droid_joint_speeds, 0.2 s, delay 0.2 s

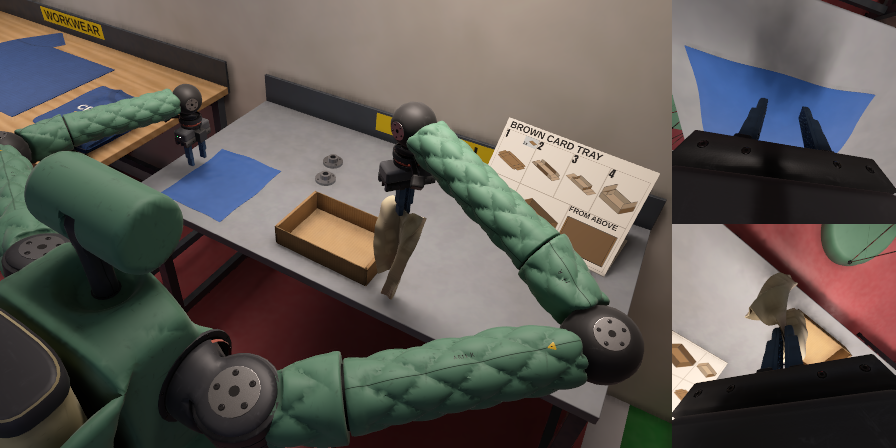R joints 103 53 -80 119 107 -104 17, 633 -214 311, 0 0 -100, -78 62 0, 5. L joints 79 71 -79 95 86 -91 -64, 761 578 66, 0 0 -100, 100 5 -1, 45. Torso joints 558. Base. Camera -215 -585 1054, 64 41 -65, 55 -83 2

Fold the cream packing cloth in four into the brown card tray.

[-0.06, 0.22, 0.05, 0.20, 0.01, 0.00, -0.58, 1.00, 0.00, 0.00, 0.00, 0.00, 0.00, 0.01, 0.00, 0.59, 0.003, 0.000, 0.000, 0.00]
